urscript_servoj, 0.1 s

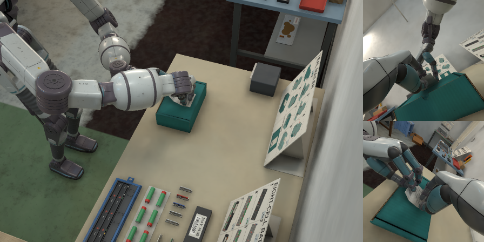R joints 102 31 -98 72 121 -55 -64, 794 -51 916, 1 0 -100, -3 100 0, 8, tips 22 44 153, 30 72 154, 6 72 154. L joints 38 17 -51 106 -65 -55 79, 727 -36 931, 87 2 -50, -50 -1 -87, 0, tips 22 -48 152, 31 -67 155, 6 -68 154. Torso joints 502. Base. Camera 1244 -1191 2352, -23 57 -79, 94 35 -3
servoj([1.7787, 0.5372, -1.7126, 1.2559, 2.1080, -0.9599, -1.1183]) # right
rq_move(238) # right
set_thumb([0.022, 0.044, 0.153]) # right
set_index([0.030, 0.072, 0.154]) # right
set_middle([0.006, 0.072, 0.154]) # right
servoj([0.6548, 0.3046, -0.8899, 1.8568, -1.1273, -0.9654, 1.3797]) # left
rq_move(255) # left
set_thumb([0.022, -0.048, 0.152]) # left
set_index([0.031, -0.067, 0.155]) # left
set_middle([0.006, -0.068, 0.154]) # left
set_torso([0.502])
set_base([0.000, 0.000, 0.0000])

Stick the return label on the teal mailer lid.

servoj([1.7773, 0.5362, -1.7152, 1.2560, 2.1044, -0.9572, -1.1187]) # right
rq_move(234) # right
set_thumb([0.022, 0.043, 0.154]) # right
set_index([0.031, 0.077, 0.156]) # right
set_middle([0.006, 0.071, 0.154]) # right
servoj([0.6557, 0.3042, -0.8896, 1.8569, -1.1268, -0.9653, 1.3788]) # left
rq_move(223) # left
set_thumb([0.022, -0.038, 0.153]) # left
set_index([0.031, -0.077, 0.155]) # left
set_middle([0.006, -0.078, 0.154]) # left
